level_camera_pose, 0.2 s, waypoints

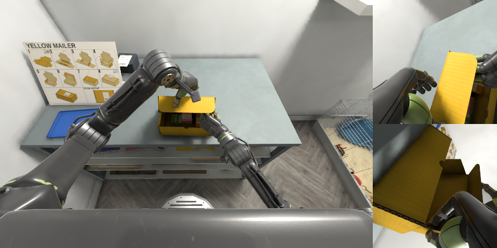R 104 491 392, 15 10 98, -98 -13 17, 2, tips 14 32 124, 20 47 125, 5 51 125, -12 58 120, -27 55 108. L -5 406 388, -13 98 11, -67 0 -74, 73, tips 15 -2 125, 21 -90 125, 4 -90 125, -12 -90 121, -28 -93 108. Base. Head 0 56. Camera 604, 0 83 55, 100 0 0
R526623348515510598402487517002t500500500i500500500m500500500r500500500l500500500 L499601347487598511433500426073t500500500i500500500m500500500r500500500l500500500 B500500500 E500500

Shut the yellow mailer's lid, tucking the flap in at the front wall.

R526623348515510598402487517022t501488500i500519500m500515501r500511501l498515501 L499602347487598512433500426071t501499500m500501500
